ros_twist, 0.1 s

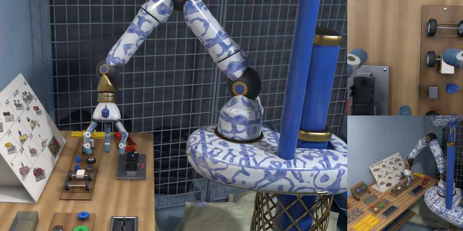R 485 67 105, -2 38 -92, 90 -41 -19, 98, tips 0 -57 147, 49 28 146, -49 28 147. Base. Camera 317 1403 765, -3 -93 -37, -100 1 5

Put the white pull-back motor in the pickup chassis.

twist: {linear: {x: 0.085, y: 0.048, z: 0.016}, angular: {x: 0.50, y: -0.56, z: 1.11}}
gripper: {position: 0.098}
thumb: {thumb_x: 0.000, thumb_y: 0.000, thumb_z: 0.000}
index: {index_x: 0.000, index_y: 0.000, index_z: 0.000}
middle: {middle_x: 0.000, middle_y: 0.000, middle_z: 0.000}
cmd_vel: {linear: {x: 0.000, y: 0.000}, angular: {z: 0.00}}
